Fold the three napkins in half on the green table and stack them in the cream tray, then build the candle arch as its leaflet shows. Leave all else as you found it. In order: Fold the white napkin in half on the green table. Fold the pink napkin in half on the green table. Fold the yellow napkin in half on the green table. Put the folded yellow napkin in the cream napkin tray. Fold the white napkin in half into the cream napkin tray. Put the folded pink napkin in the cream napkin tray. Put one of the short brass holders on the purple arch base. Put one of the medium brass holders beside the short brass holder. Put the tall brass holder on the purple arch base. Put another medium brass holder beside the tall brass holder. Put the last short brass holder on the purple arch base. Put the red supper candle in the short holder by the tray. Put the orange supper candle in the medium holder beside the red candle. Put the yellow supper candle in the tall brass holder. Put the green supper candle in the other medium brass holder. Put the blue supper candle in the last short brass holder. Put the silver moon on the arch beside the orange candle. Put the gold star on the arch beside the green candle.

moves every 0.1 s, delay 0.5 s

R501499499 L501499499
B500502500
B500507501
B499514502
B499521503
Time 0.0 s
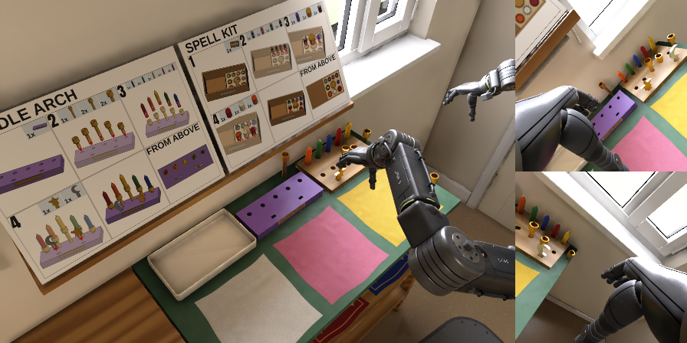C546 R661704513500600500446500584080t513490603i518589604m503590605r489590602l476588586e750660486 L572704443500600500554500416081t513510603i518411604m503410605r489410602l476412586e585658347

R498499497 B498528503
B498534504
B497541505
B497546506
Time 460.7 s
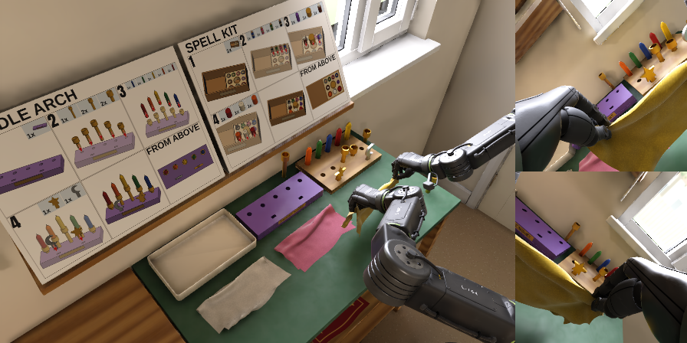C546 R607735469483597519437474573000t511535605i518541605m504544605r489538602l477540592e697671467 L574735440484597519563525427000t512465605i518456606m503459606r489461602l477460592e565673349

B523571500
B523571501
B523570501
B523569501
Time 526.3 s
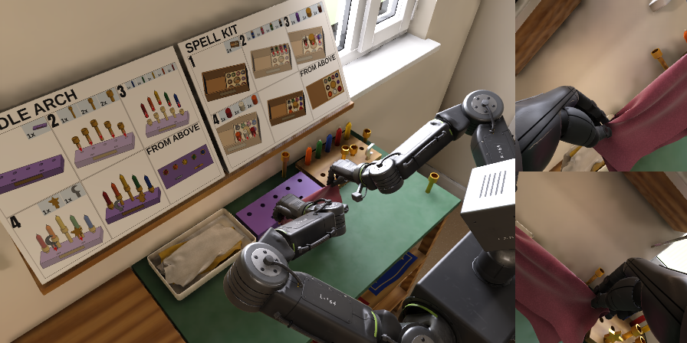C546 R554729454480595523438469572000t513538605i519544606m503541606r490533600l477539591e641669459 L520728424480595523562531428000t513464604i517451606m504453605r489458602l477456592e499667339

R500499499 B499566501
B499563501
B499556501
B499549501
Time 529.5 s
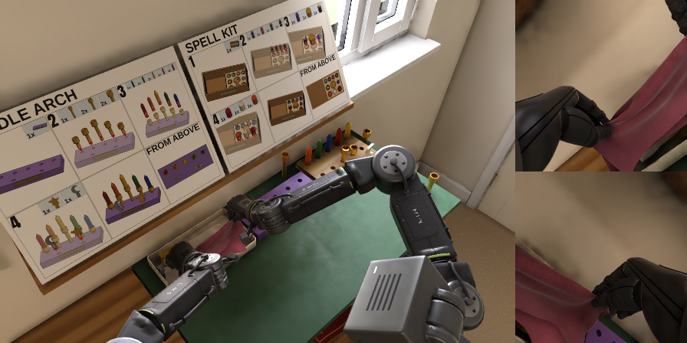C546 R486735430481596522437471572000t513539605i519545606m503541606r490533600l477539591e581675417 L457737397481596521562528427000t513464604i517451606m504453605r489458602l477456592e452674305

R505509495500500499500 L496507502500500499500
R507508492 L497507502499500499500
R509508491499500499500 L497506502
R508507491 L498506502
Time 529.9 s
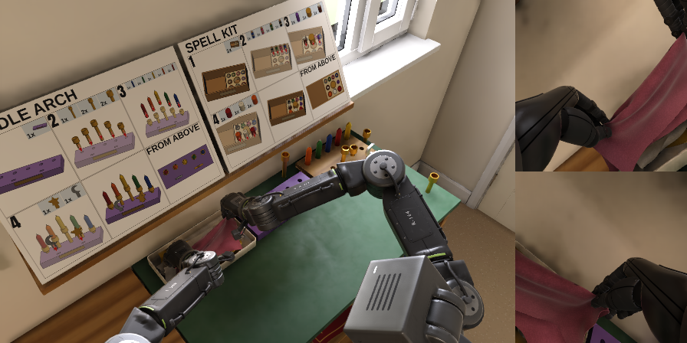C546 R483739435482596521437472573000t513539605i519544606m503541606r490533600l477539591e577678417 L455741400482596521562528427000t513464604i517451606m504453605r489458602l477456592e452677307

R507506493 L498505502
R505506495 L498505502500500500500
L498503501
hold
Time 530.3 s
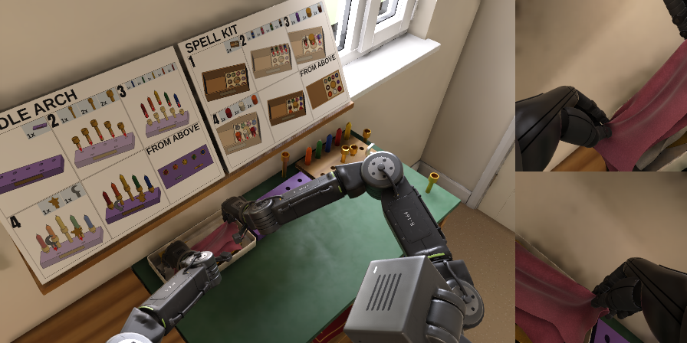C546 R484742433482596521437473573000t513539605i519544606m503541606r490533600l477539591e577679417 L453743401483596520563527427000t513464604i517451606m504453605r489458602l477456592e452678308

L500500500
hold
hold
hold
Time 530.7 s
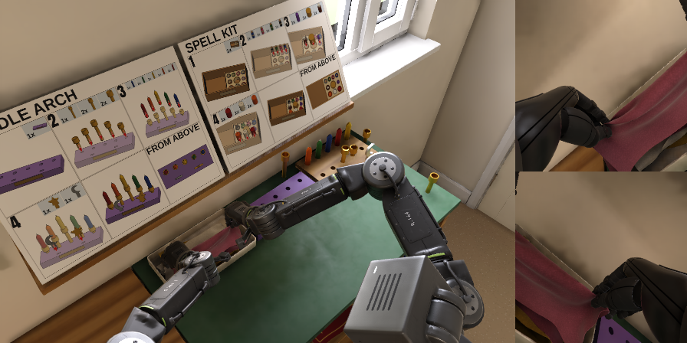C546 R486745431483596520437474573000t513539605i519544606m503541606r490533600l477539591e579680418 L452745402483596520563526427000t513464604i517451606m504453605r489458602l477456592e452680309

L501499499
R501499499
L501498498
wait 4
R500502501499501499500 L501503502499500499500
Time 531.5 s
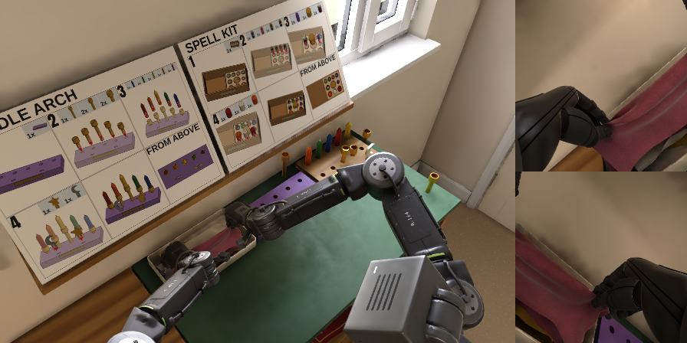C546 R486745431483596520437474573000t513539605i519544606m503541606r490533600l477539591e579680418 L452746402483596520563526427000t513464604i517451606m504453605r489458602l477456592e452680309

R500505503498501498500 L500506504498500498500e504502509
R499508505497501497500 L499508507497500497500e505503511
R498509507496500497500 L496508508497500497500e505502510
R496509507496500497500 L496508508497500497500
R495509507496500497500 L495509508497500497500
R494510508497500496500 L494509508496500497500
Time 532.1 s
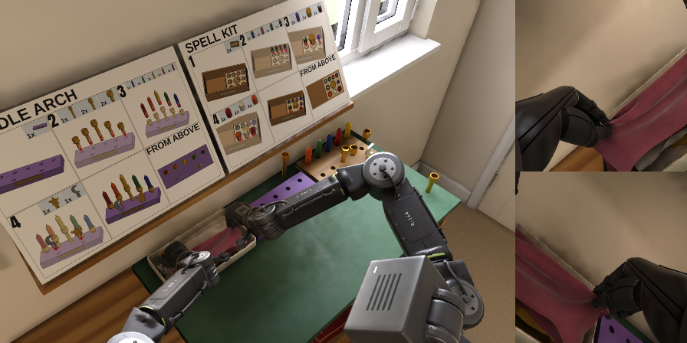C546 R486745431483597520437474573000t513539605i519544606m503541606r490533600l477539591e579680418 L452746402483597520563526427000t513464604i517451606m504453605r489458602l477456592e452680309

R494510509496500496500 L493510509496500497500
R493511509496500496500 L492511510495500496500
R493511509496500496500 L492511510496500496500
R492511509496500496500e485506495 L492511510496500496500
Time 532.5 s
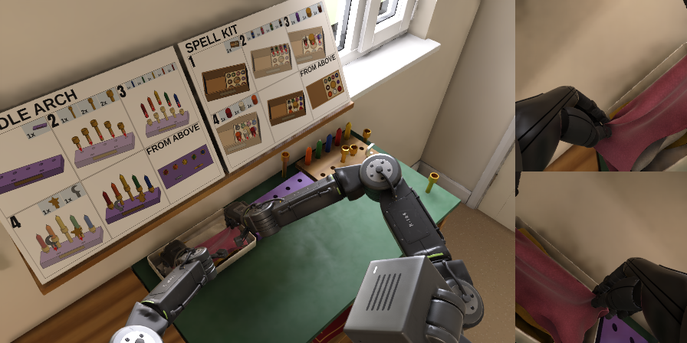C546 R485749434487598515437480575000t513539605i519545606m503541606r490533600l477539591e576682417 L451749405487598516564521426000t513464604i517451606m504453605r489458602l477456592e454681313

R492511509495500496500e485508495 L492511509496499496500
R492511509495500496500e484508494 L492510509495499496500
R493511509495500496500 L492510509495500496500
R494511509495500496500 L493510509495500496500
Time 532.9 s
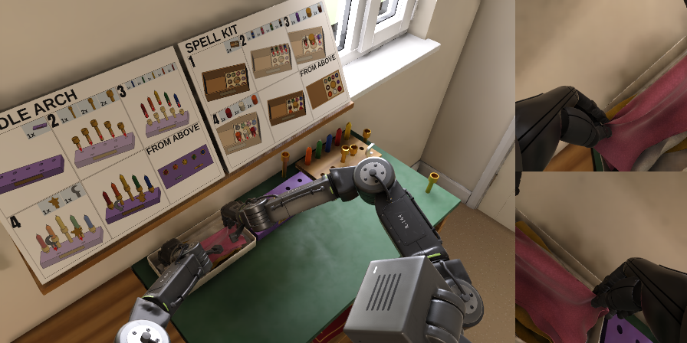C546 R483752436491599511436486575000t513539605i519545606m503541606r490533600l477539591e574684417 L449752408490599511564515425000t513464604i517451606m504453605r489458602l477456592e455683316

R494510508495500496500 L493510509495500496500
R494509507495500496500 L493510508495500495500
R494509506495500495500 L494509507495500495500
R494509506495500496500 L494509506495500496500
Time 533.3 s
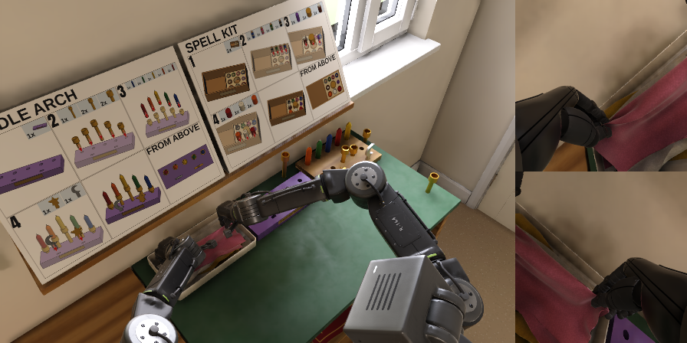C546 R481756439496600505435493576000t513539605i520545606m503541606r490533600l477539591e569686415 L446756411495600506565507425000t513464604i517451606m504453605r489458602l477456592e457686320

R496509505496500496500 L495508505495500496500
R497505503497500498500 L497505504
hold
hold
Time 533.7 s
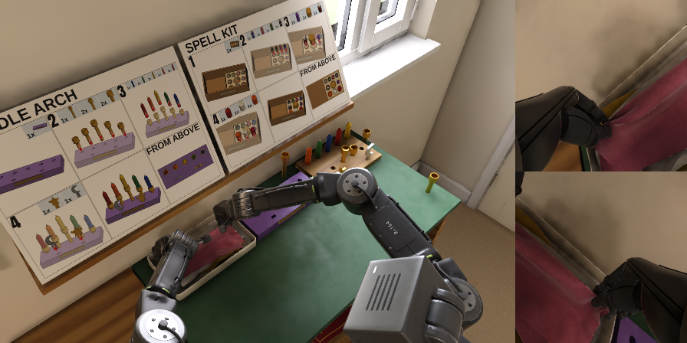C546 R478760442501600499435501576000t513539605i520545606m503542606r490533600l477539591e564690414 L444760414501600499565499424000t513464604i517451605m504453605r489458602l477456592e460691324

hold
hold
R503501498498501498500 L501500498498500498500
R504502496496501496500t507541472i495472485 L501501498496500497500t506463474
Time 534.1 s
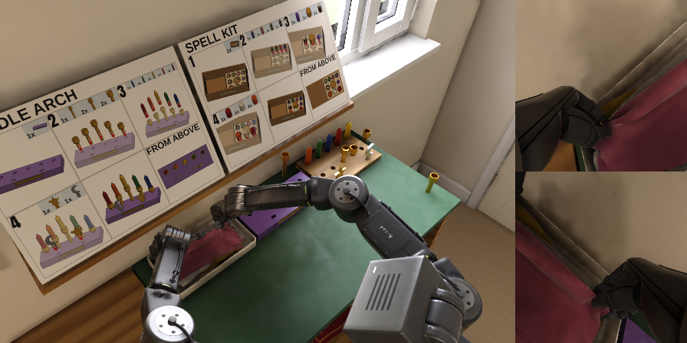C546 R476763444506600493435509575000t513539605i520545606m503542606r490533600l477539591e560694411 L442763416506600493565491424000t513464604i517451605m504453605r489458602l477456592e463696329

R504503495496500496500t505531482i496479490m501491494r500504501l499503501 L501501499495500496500t504471483i499518492m500508496r500498500l500499500
R503502496497500497500t502514494i497488496m501496497r499506502l500503500 L501501499496500497500t501490495i500508497m500503499r500495500l500496500
R502500498t500494500i498501499m500505499r499513502l500510501 L501500500t499508500i498497499m500495500r501492500l500492500
R500499499499500499500t500497500i499498499m500500499r499507502l500503500 L500499499t497505500i496500500m500499500r501495500l500495500
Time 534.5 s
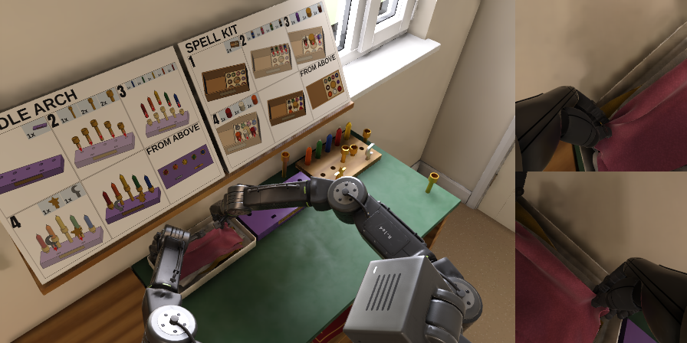C546 R477763444506600493435510576000t513539605i520545606m503542606r490533600l477539591e560694411 L442763416506600493565490425000t513464604i517451605m504453605r489458602l477456592e464696329

R499498500t501492499i499503498m500505499r500508501l500505500 L499499500t498511500i498494500m500494500r500492500l500494500
R499498501t501498499i500501499m500501500r500501500l501500500 L499498500t499506500i499497500m500497500r500496500
R499498501t501493499i500507497m500507500r500506500l500506500 L499498501t500509500i500492500m500493500r500492500l500491500
R499498501t500497500i500504500m500503500r500503500l500504500 Lt500503500i501497500m500497500r500497500l500496500
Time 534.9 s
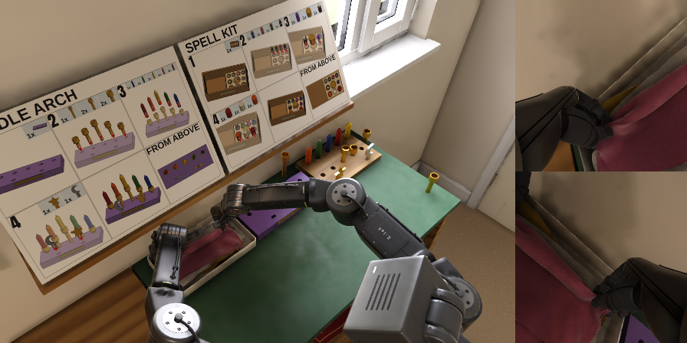C546 R477764443510599489436515575000t512538605i519546607m503543606r490538601l476542592e559695411 L442764416510599488564485425001t514466604i520452605m504452605r489455602l477453592e465698331

R499497501t500493500i500508500m500507500r500508500l501506500 L500497501t500505500i501494500m500494500r500494500l500494500
R499495501t500497500i500504501m500504500r500505500l500505500 L499495500i500497500m500497500r500497500l500497500
R500493501501500501500t500492500i500508500m500508500r500509500l500509500 L499493500501500501500t500504500i500496500m500496500r500496500l500496500
R500490501502500501500t500497500i500503500m500503500r500503500l500504500 L499490500502500501500i500497500r500497500l500497500
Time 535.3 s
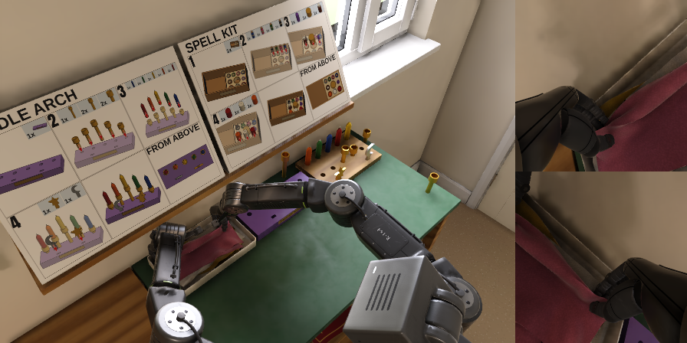C546 R477764444510599488436516575002t512532604i518546605m503546605r489546602l477547592e558696410 L441764417510599488564484425015t512475604i517447605m504447605r490447602l477446592e466699332

R500487500502500502500t500493500i500507500m500507500r500507500l500507500 L500487499502500502500
R501483499503500502500t500497500i500503500m500503500r500503500l500503500 L501484498503500502500t500502500m500499500l500498500
R502481498503500503500t500495500i500504500m500504500r500504500l500505500e505486502 L502481497503500503500m500499500e494483495
R503479496504500503500m500502500r500502500 L503479496504500503500i500499500m500499500r500499500
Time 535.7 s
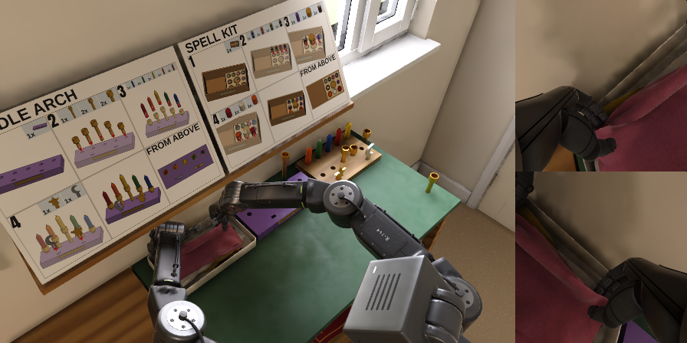C546 R476763445510599488436516575017t512524604i518554605m503554605r489555602l477556592e557696410 L441763418510599488564484425027t512480604i518441605m503441605r490441602l477439592e467699333

R505478494504500504500m500502500r500502500 L504478494504500503500t501501501
R508478490504500504500t500498500i500502500m500502500r500502500l500502500 L507478491504500504500t501502501i500498500m500498500r500498500l500499500
R514479483504500504500 L513478484504500504500
R520479476504500504500t500497500i500503500m500503500r500503500l500502500 L520478476504500504500t500502500i500498500m500498500r500498500l500497500
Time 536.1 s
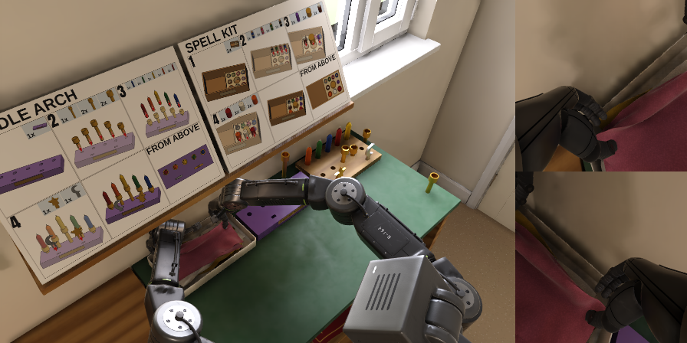C546 R476758445508599491436512576028t512519604i518560605m503560605r489560602l477562592e559693411 L440758418508599491565488425031t512483604i518439605m503439605r490438602l477436592e465695331

R527480468505500504500 L527480468505500503500
R530482465504500503500e530475507 L530483464504500503500m500499500e486471470
R524488473503500502500 L524489472503500502500
L514494484
